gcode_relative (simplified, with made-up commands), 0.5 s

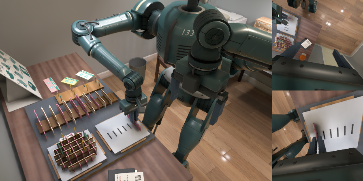R 329 -9 58, 0 1 -100, 99 -16 0, 7. L 395 284 382, 0 0 -100, 0 100 0, 110. Base. Camera 778 477 771, -53 -56 -64, -73 69 0

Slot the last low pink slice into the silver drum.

T1 G91 G1 X-0.3 Y-0.6 Z15.3 A0.0 B0.0 C0.0 S18.6
